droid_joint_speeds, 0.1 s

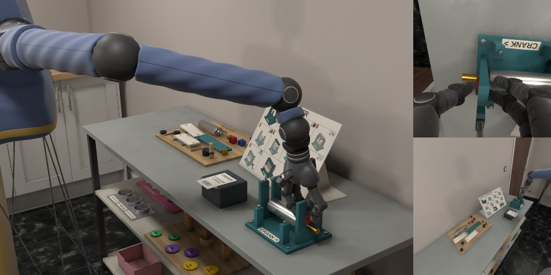R joints 103 65 -124 64 -60 18 -14, 816 -818 104, 21 6 -98, -28 96 0, 33, tips 0 -27 177, 15 29 178, -15 26 178. Torso joints 749. Base. Camera 195 -2004 812, 26 90 -34, 96 -28 -3

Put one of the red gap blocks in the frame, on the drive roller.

[0.19, 0.04, 0.04, 0.05, -0.22, -0.04, -0.05, 0.78, 0.000, 0.000, 0.000, 0.000, -0.009, 0.001, 0.000, 0.000, 0.000, 0.000, 0.000, 0.000, 0.00]
